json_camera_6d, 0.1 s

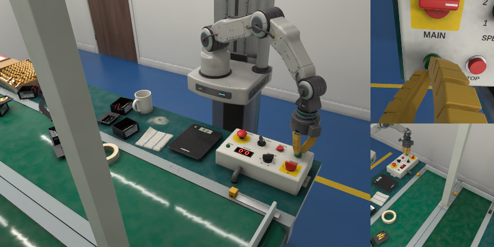R 398 94 1053, 5 83 56, -96 -11 26, 1. Camera 1557, -6 -83 -56
{"arm": {"position": [0.398, 0.094, 1.053], "rotation": [-0.279, 0.548, -0.788, -0.959, -0.114, 0.260], "gripper": 0.001}}

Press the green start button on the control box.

{"arm": {"position": [0.398, 0.099, 1.055], "rotation": [-0.279, 0.547, -0.789, -0.959, -0.114, 0.260], "gripper": 0.001}}
